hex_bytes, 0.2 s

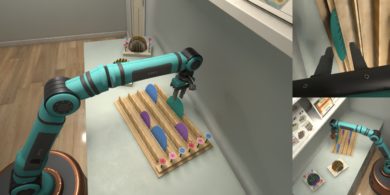R 179 674 676, -11 99 -6, -87 -12 -48, 35. Base. Camera 792, 1 71 70, 100 -2 0

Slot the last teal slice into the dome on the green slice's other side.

7FE806842800800800AF4800800800
